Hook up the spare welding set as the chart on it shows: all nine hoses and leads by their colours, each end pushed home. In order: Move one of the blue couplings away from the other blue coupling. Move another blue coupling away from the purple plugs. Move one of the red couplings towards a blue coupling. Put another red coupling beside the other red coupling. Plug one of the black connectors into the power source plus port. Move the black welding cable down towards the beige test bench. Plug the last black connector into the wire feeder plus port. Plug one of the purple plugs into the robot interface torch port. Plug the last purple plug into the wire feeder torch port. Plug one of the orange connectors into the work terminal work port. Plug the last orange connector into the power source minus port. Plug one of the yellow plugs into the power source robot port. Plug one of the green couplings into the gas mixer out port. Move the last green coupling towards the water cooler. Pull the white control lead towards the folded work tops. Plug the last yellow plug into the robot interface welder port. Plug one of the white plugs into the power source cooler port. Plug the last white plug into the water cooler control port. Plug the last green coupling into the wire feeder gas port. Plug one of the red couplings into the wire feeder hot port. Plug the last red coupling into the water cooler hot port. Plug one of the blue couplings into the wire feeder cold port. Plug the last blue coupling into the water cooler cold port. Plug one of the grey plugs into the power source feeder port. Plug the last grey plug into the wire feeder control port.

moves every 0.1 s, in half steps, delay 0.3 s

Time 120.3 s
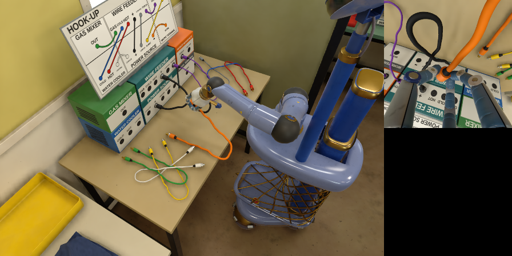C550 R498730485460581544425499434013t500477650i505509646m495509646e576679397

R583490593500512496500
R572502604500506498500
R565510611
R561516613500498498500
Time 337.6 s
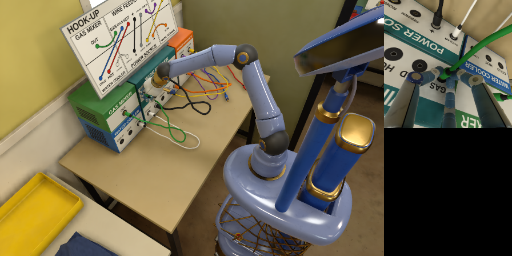C550 R440727493452582531446500416009t500482649i506509646m496509646e546651460

Rt500490496i505503500
R496500504500500500500t500490496i503502500
Rt500484498i500501500m495499501
Rt500478501i498499500m494498501
R500500500t500483502m493497501
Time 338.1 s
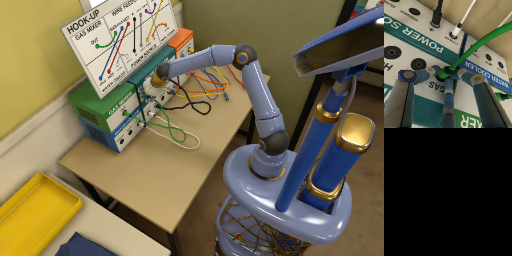C550 R439727493451582530447500415017t500474645i509510646m492506646e546651460

Rt500492502m493495501
Rm493495501
Rt500500501m494494501
Rm495495501
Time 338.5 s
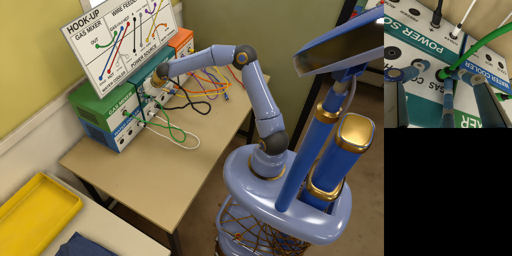C550 R439727493452582530447500415031t500454646i508510646m490507647e546651460

Rm496495501
R502498502m497495501
R509488493m498496500
R520478482m500496499
R533470471t500501500m503500498e534472481
R548468465t500502500i501498501m503503499
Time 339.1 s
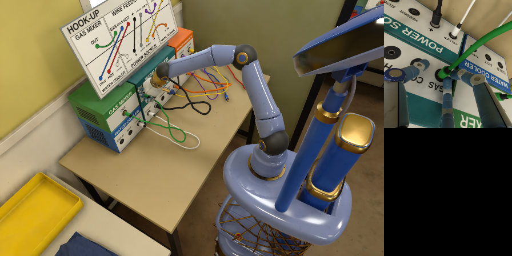C550 R440726493452582530447500415033t500452647i507510646m487505648e546651460

R565468458t500503500i502497501m502504500
R573472453t500503500
R565484458
R549498471t500502499i501499500
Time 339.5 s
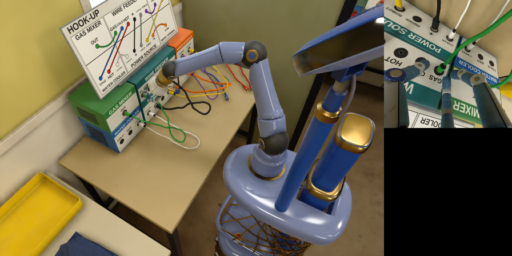C550 R446721488451582531446500416031t500453647i508509646m489503646e553645455

R526502485
Rt500501500
hold
hold
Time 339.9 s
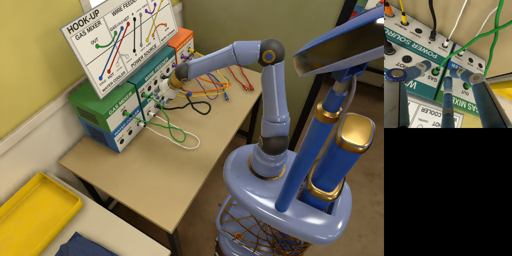C550 R460717479451582531446500416028t500456647i509507647m490506647e564636444

hold
B500494500
B500482500
B499470500
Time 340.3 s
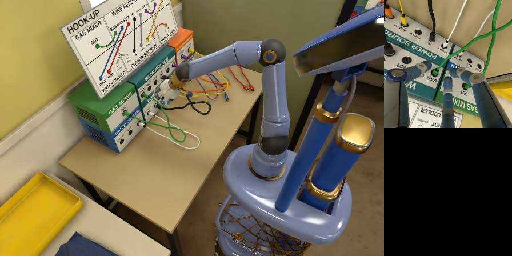C550 R461717478452582530446500416028t500457647i510506647m490506647e565636443

B499461500
B499456500
B500453500
B500453500
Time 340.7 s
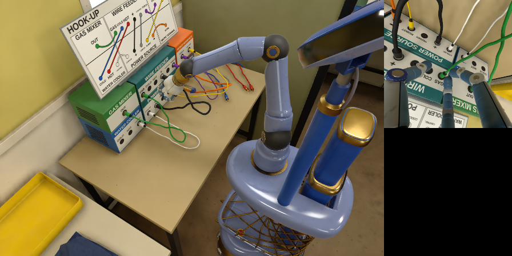C550 R466717487452582531446500416028t500457647i510506647m490506647e569636449

B499457500
B499464500
B500475500
B500487500
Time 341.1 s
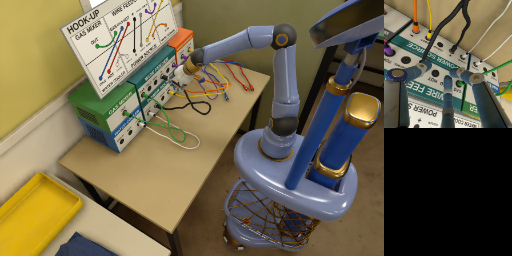C550 R476717504452582530446500416028t500457647i510506647m490506647e579636466

hold
hold
hold
R517504510500520500500
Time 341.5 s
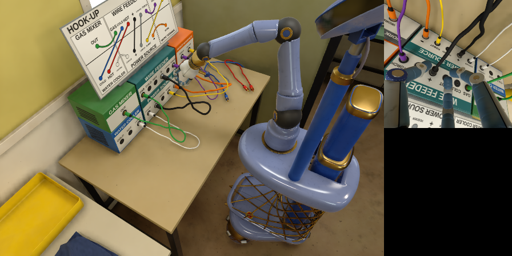C550 R481717512452582530447500416028t500457647i510506647m490506647e585636476

R537508516500542500500
R554512522498562498500
R565514533498578498500
R571516537500588498500
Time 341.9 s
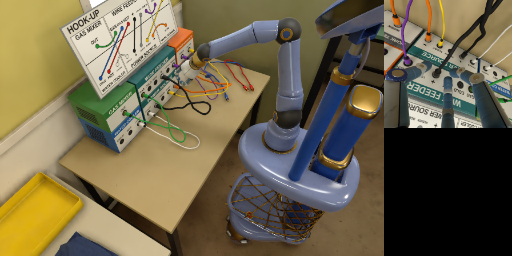C550 R483718512453582533442500419028t500457647i510506647m490506647e585635474

R573516538500590498500e475508511
R574516540498590498500e473514529
R574518542498588498500e470520537
R572518542500588498500e468524541
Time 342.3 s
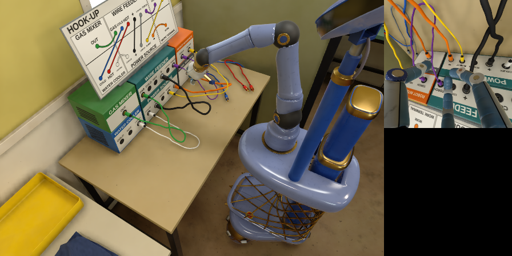C550 R499721520482583553405499469028t500457647i510506647m490506647e581633466

R572518542500590498500e469526545
R574518542498590500500e473528547
R576518544498588500500e479530550
R576518544498588500500e482534552
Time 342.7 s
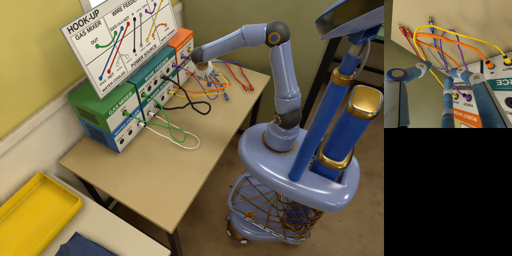C550 R516725529518583552406499534028t500457647i510506647m490506647e575637472

R576518544498588500500e486536553
R576518544498588500500e494536554
R576518544500588500500e502538557
R578518544500586500500
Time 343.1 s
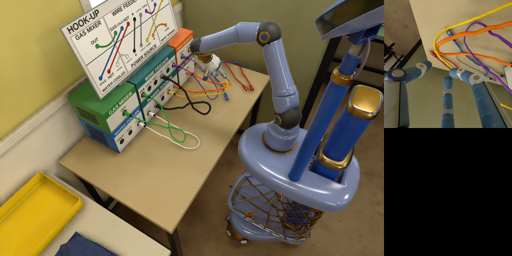C550 R533729537545584528448500585028t500457647i510506647m490506647e571643483

R578518544500586500500
R580516544500586500500
R580518544500586500500
R582518545502586502500
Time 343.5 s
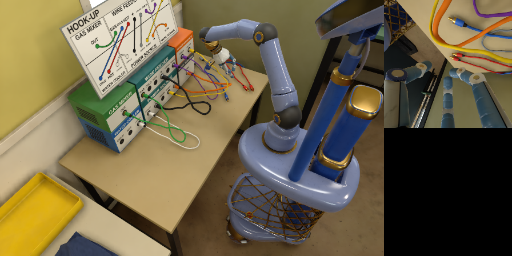C550 R550733546553585494512500599028t500457647i510506647m490506647e571651495

R580520542502586502500e551544552
R574534538502578500500e553546548
R563556533500566500500
R538576520500540500500
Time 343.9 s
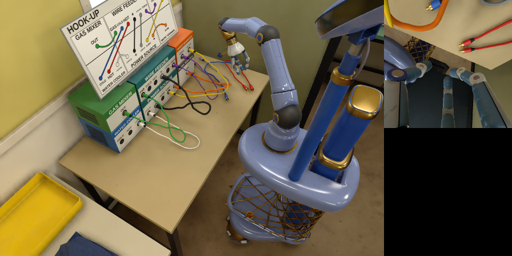C550 R567736555537585463570500571028t500457647i510506647m490506647e577660506

R515590508502516500500
R502584500
R500568500
R500538500
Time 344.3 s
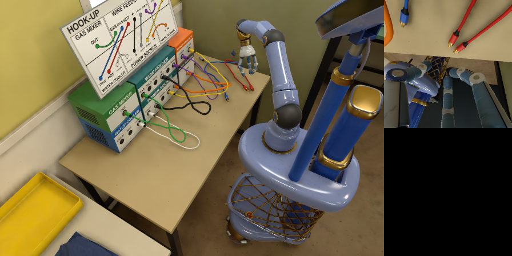C550 R578750560519585451593500537028t500457647i510506647m490506647e586670515

R500512500
hold
hold
hold
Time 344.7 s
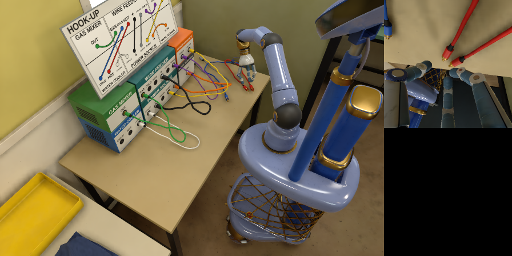C550 R578762560519586452593500536028t500457647i510506647m490506647e586676519

R494526503500494500500
R489552509500488500500
R491560509500490500500
R496548504500494502500
R498528500
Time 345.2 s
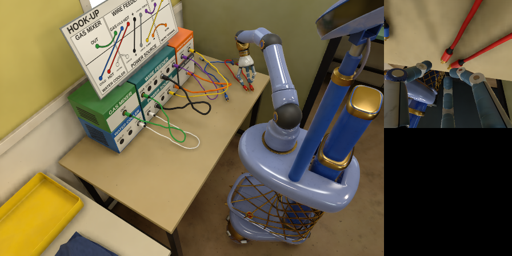C550 R577766561521586453592500539028t500457647i510506647m490506647e586677519

hold
R500502500i504500502
Ri507500503
Ri510500504
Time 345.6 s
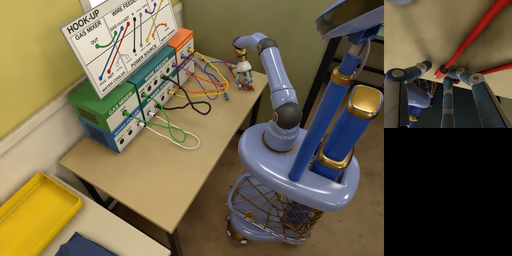C550 R576774562522586453590500543026t500457647i507506645m490506647e584684522

Ri513500505
Ri516500505
Rt500518500i506500503m505497499
Rt500515503i502500502
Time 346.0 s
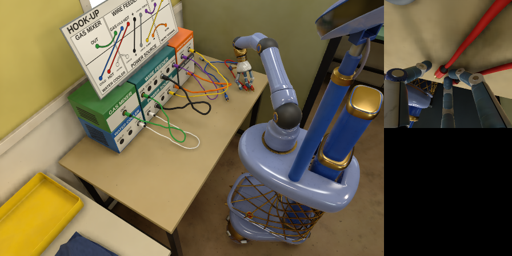C550 R576774562522586453590500543026t500457647i507506645m490506647e584684522

Rt500517501i496497500
Rt500519498i495495499m502499499
Rt500522495i494494498
Rt500523494i493493496
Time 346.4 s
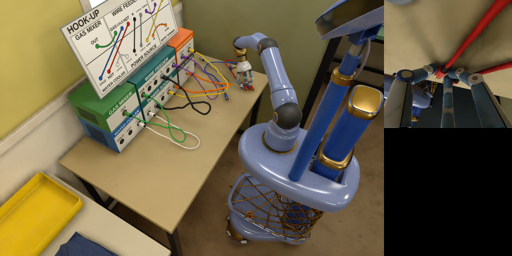C550 R576774562522586454590500543016t500469648i507505646m493504646e584684522

R502504498500500498500t500525492i494490494m503497498
Rt500523491i495486493m506494496
Ri498483493m508490494
Ri497481492m510485491
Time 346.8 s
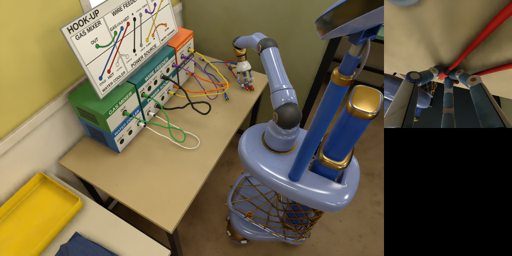C550 R576774562521586453590501543011t500479650i505508648m492507647e584684522

Ri496480491m511481489
Ri494479490m511479488
hold
hold
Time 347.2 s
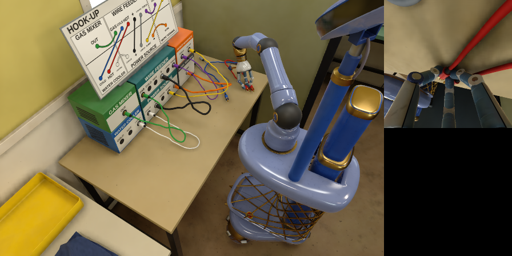C550 R576774562522586453590501543010t500480650i507508647m493508647e583684522

R502478498t500516493i492495496m506493496e508486497
R502452498t500529485i478487484m520485484
R502436500t500540475i467480469m531479469
R498440500t500540473i465476463m534475463
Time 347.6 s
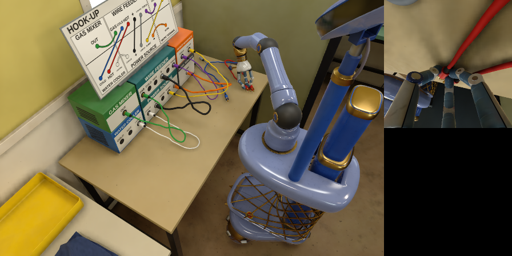C550 R576774562522586453590501543010t500478650i508505646m494506646e584684522

R500464500t500539474i466474463m533475463
R500488500t500538475m533475464
R500498500i467474464
hold
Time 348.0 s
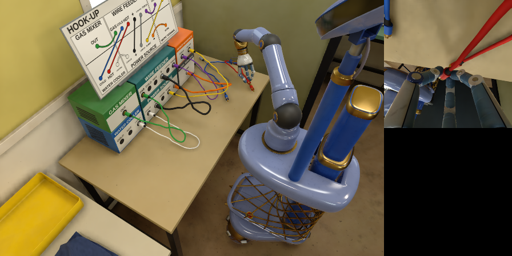C550 R576761562522586454590500543009t500482649i506509646m496509646e585677519

R500498496
R494488477500506500500
R489474453500512500500
R482458426500516500500
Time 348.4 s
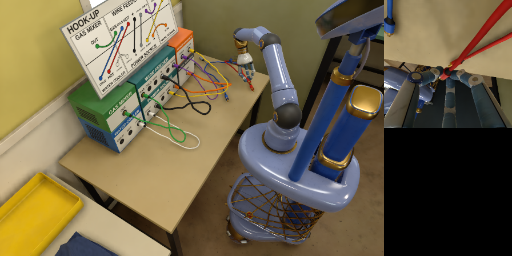C550 R576761562522586453590500543009t500482649i506509646m496509646e585677519

R475448409500518500500
R470440400500518500500e511414433
R466440402498516500500
R461442408498510500500
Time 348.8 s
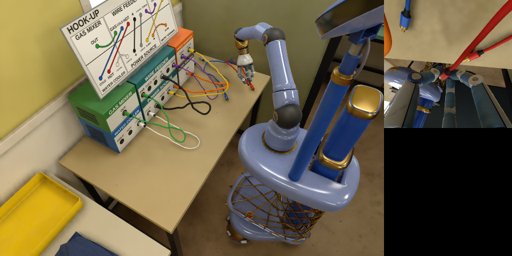C550 R573754549518586452594500535009t500482649i506509646m496509646e586666513

R459442415498506502500i467473463
R456442419
R456442421
R454444421498498500500
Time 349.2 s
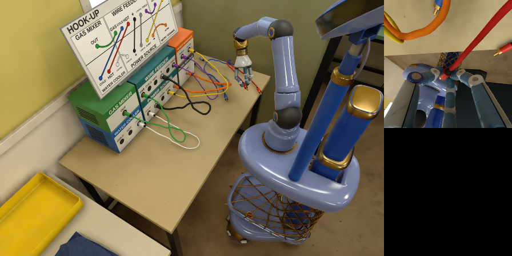C550 R565742529514586451597499526009t500482649i506509646m496509646e586649498

R454444423
R454444425
R452444423498498500500
R452444421498496500500
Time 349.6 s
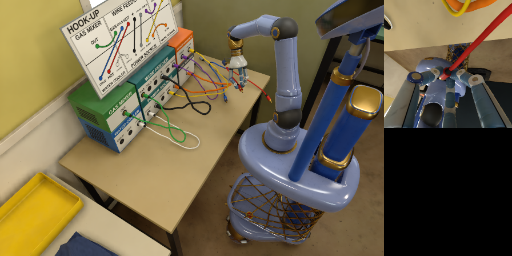C550 R555730512513586451597500526009t500482649i506509646m496509646e585639483

R452446423498496500500
R452448423498496500500t500537476i467472463
R452448423498494500500
R452450423498494502500
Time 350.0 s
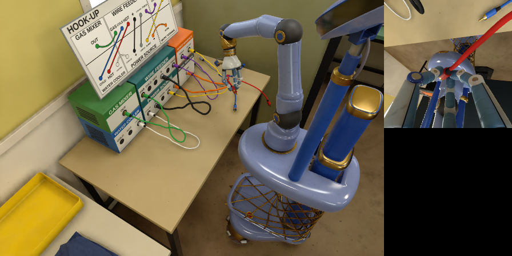C550 R545718495514586451596499527009t500482649i506509646m496509646e584633469

R452454425498492502500
R453456427498490500500
R451456427498490500500
R451458427498490502500
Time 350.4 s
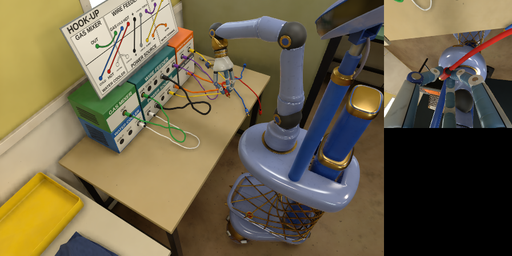C550 R534707478517586452595500532009t500482649i506508646m496509646e584631459

R453460427498488502500i467471462
R451462429498488500500e483504508
R451462427498488500500e476506514
R451462427500486502500e470508513
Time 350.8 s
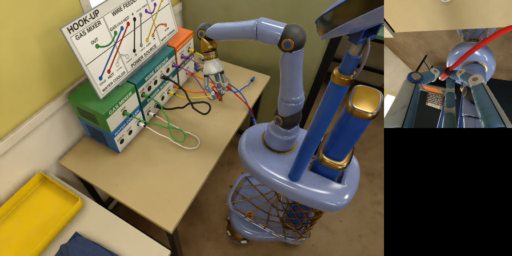C550 R525698464520586453592500538009t500482649i506508646m496509646e583630455

R451462427500486502500
R451462427498488500500
R451462427498488500500
R451464427498486502500
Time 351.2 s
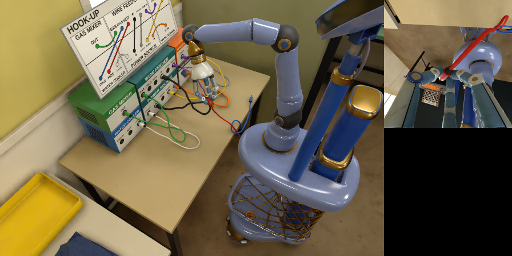C550 R513689446526586456587499549009t500482649i506508646m496508646e578632457

R451464429498486502500
R456468437500488502500
R467474450500492502500
R483486472498496500500
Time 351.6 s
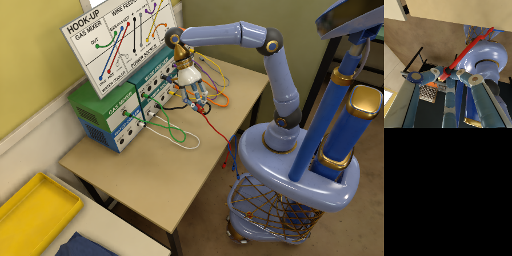C550 R502681430530586458582499558009t500482649i506508646m496508646e566636460

R495496491
hold
R502498500500500502500
hold
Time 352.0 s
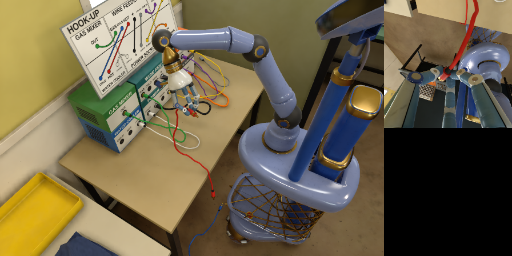C550 R496676421533586460578499562009t500482649i506508646m497508646e554641458

hold
hold
Ri467471461
hold
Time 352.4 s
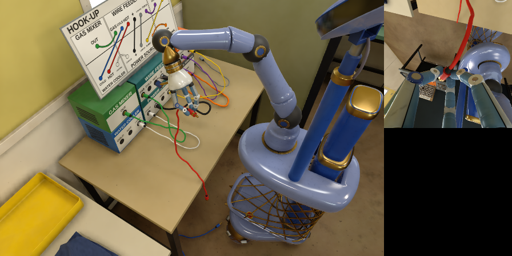C550 R496676421532586460578500562009t500482649i506508646m497508646e555641458

hold
hold
hold
hold
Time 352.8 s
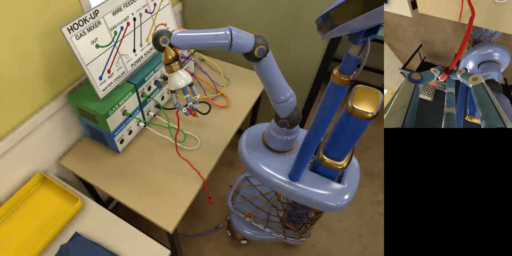C550 R496676421532586460578500562009t500482649i507508646m497508646e555641458

hold
hold
hold
hold
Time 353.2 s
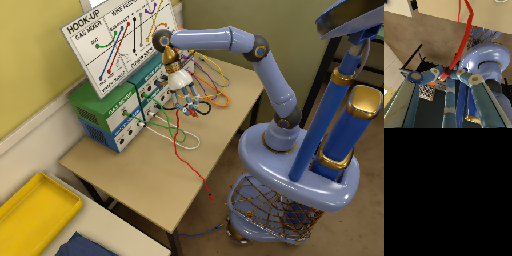C550 R496676421532586460578500562009t500482649i507508646m497508646e555641458

hold
hold
hold
hold
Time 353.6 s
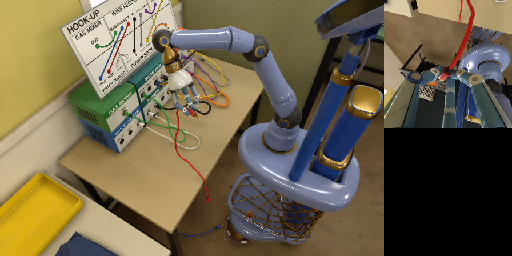C550 R496676421532586460578500562009t500482649i507508646m497508646e555641458

hold
Ri467471460
hold
hold
